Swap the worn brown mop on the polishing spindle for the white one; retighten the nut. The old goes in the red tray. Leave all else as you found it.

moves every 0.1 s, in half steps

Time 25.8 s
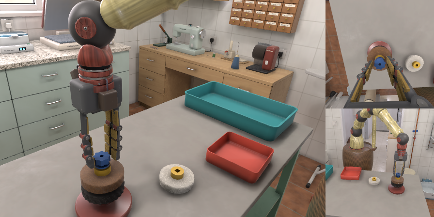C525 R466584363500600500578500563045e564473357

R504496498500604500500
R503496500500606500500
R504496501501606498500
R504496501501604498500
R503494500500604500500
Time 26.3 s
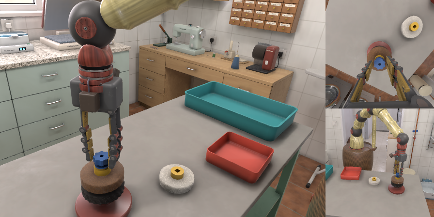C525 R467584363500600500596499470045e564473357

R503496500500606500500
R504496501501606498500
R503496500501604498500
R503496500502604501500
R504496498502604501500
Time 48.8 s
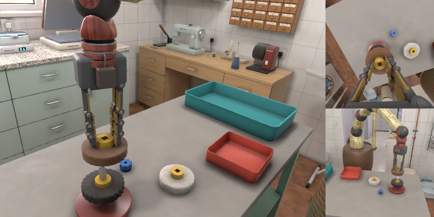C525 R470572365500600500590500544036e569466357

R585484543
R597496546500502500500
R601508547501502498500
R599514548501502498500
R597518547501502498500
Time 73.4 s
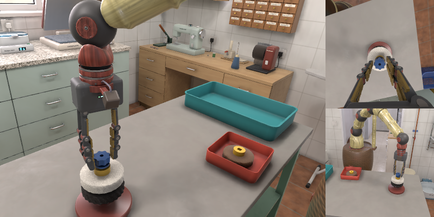C525 R466584363500600500420500440045e564472357

R503496500499390502500
R504496501500390500500
R503496500500390500500
R503496500500390500500
R503496500499390502500
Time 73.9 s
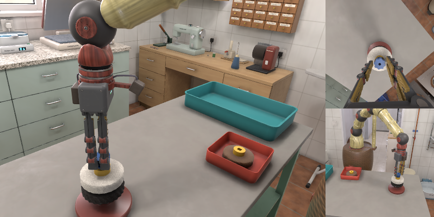C525 R466584363500600500510500401045e563473357

R503496500499390502500
R504496501500390500500
R504496501500390500500
R504496498499390502500
R503496500499390502500
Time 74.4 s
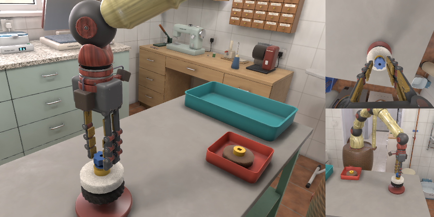C525 R467584363500600500590500457045e564473357

R503496500500390500500
R503496500500390500500
R504496498499398502500
R504496498499436502500
hold
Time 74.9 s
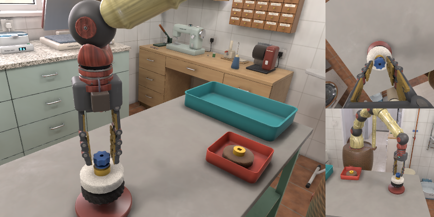C525 R467584363500600500594500535045e563473357

R503496500500496500500
hold
hold
R504496501500500500460
R504496501500500500460
R503496500502502501460
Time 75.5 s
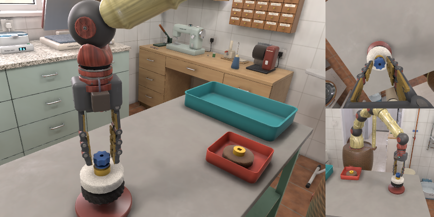C525 R467584363501600500593499536045e563473357

hold
R504496498500500500500
R504496498500500500462
R504496501
hold
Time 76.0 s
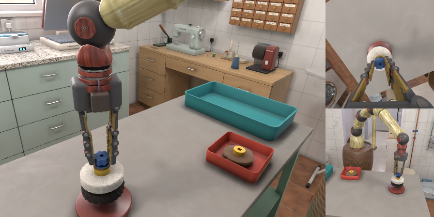C525 R466584363500600500594499535031e563473357

hold
hold
R504496501500506500500
R504496501500544500500
R504496501500586500500
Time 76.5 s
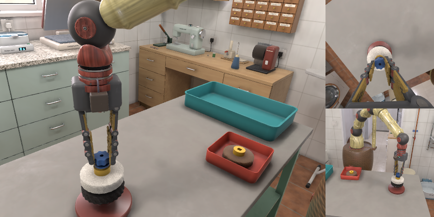C525 R466584363500600500597500522030e563473357

R503496500500608500500
R503496500500612500500
R503496500500610500500
R503496500501610498500
R503496500501610498500
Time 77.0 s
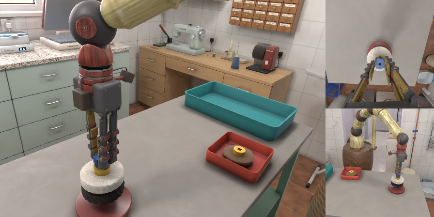C525 R466584363500600500570500429030e563473357

R503496500501610498500
R503496500500610500500
R503496500500610500500
R503496500500610500500
R503496500501610498500
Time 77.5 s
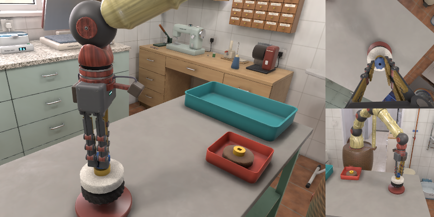C525 R466584364500600500476499403030e563473357

R503496500501610498500
R503496500501610498500
R503496500503610500500
R503496500503610500500
R503496500501610498500
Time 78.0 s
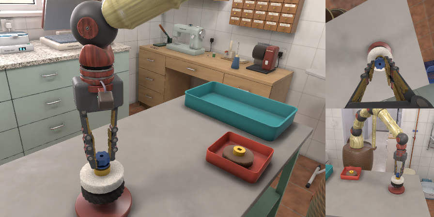C525 R467584364499600500405499470030e564473357

R503496500501610498500
R503496500501612498500
R503496500501612498500
R503496500501610498500
R503496500500610497500
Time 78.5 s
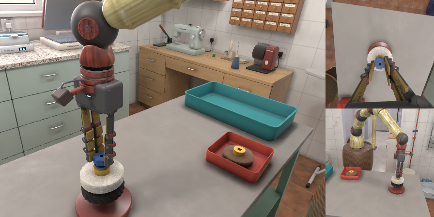C525 R467584363499600500425499566030e564472357

R502496501500610497500
R502496501501602498500
R503496500500564500500
R503496500500524500500
hold
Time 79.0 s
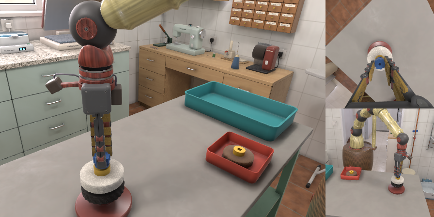C525 R467584363500600500485500599030e563473357

hold
R503496502500500500514
hold
hold
hold
hold
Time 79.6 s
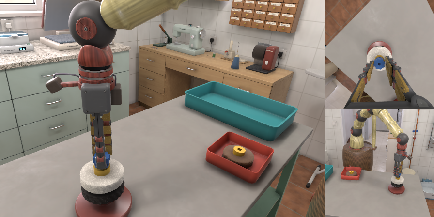C525 R466585364500600500486500599042e563473357

hold
R505496496500492500500
R504496498499454502500
R503496500499412502500
R503494500500394500500
